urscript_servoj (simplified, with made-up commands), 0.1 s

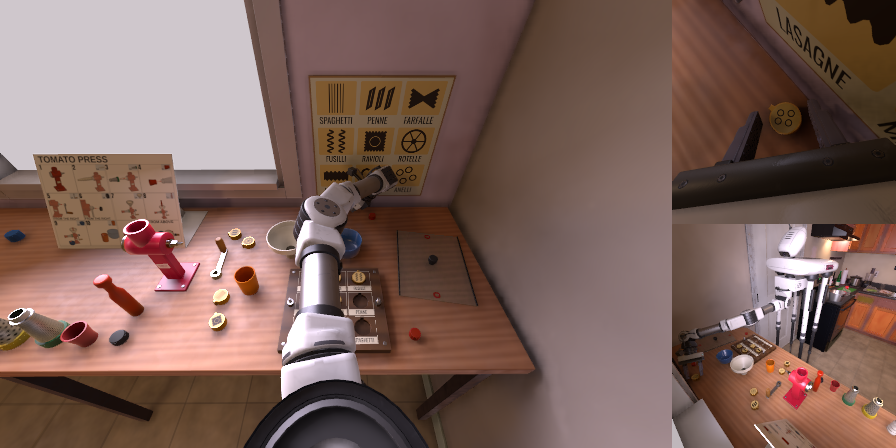R joints -10 91 111 50 116 85 -107, 965 -23 29, 29 58 -76, 89 -46 -1, 56. Torso joints 671. Base. Head 0 43. Camera 253 0 608, 73 0 -68, 0 -100 0
servoj([-0.1810, 1.5845, 1.9307, 0.8667, 2.0186, 1.4883, -1.8666])
rq_move(124)
set_torso([0.671])
set_base([0.000, 0.000, 0.0000])
set_head([0.0014, 0.7504])

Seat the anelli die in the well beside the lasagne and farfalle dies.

servoj([-0.1796, 1.5804, 1.9323, 0.8623, 2.0206, 1.4837, -1.8673])
set_head([-0.0013, 0.7486])
